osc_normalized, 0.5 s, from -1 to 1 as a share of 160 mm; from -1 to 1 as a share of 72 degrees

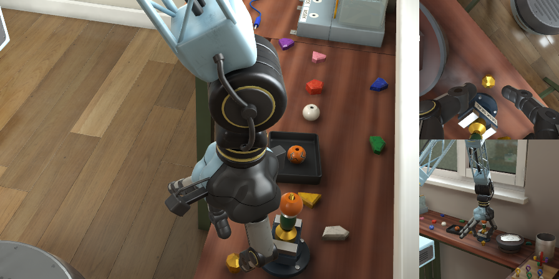R 632 -39 64, 0 0 -100, -68 73 0, 38, tips 0 -32 176, 30 125 157, 0 30 178, -30 122 160. Camera 695 -502 688, -16 72 -68, 98 22 0

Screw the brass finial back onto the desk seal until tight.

[0.003, -0.003, -0.203, 0.000, 0.001, -0.020, 0.59, 0.000, 0.014, -0.001, 0.000, 0.012, -0.007, 0.000, -0.014, 0.000, 0.000, -0.009, 0.009]
